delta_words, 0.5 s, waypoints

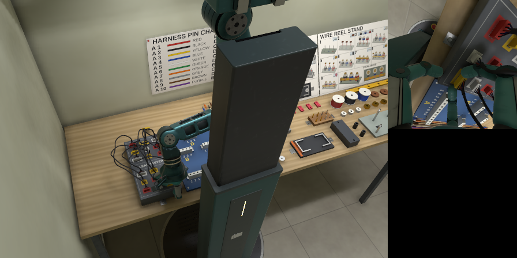R -61 1100 690, -5 99 10, -34 -11 93, 38, tips 0 -27 137, 23 13 135, -24 14 137. Base. Camera 1924, 1 75 67, 100 -2 0

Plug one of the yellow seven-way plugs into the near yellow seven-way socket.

R left 2 up 12 away 3 tipaway 1 open 3t500501500i504502503m500500500
